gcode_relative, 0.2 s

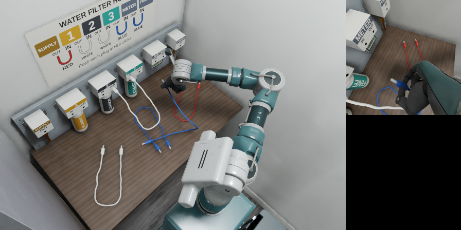R 536 -327 979, 42 40 -81, -3 -89 -46, 2, tips 20 34 106, 18 57 108, 6 45 63, -10 43 56, -22 42 51. Base. Camera 29 258 1916, 34 -45 -83, -71 -70 9

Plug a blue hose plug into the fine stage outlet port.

G91 G1 X40.4 Y9.8 Z-9.6 A1.5 B2.1 C0.5 S0.0
M100 (index) -0.1 -0.9 -1.7
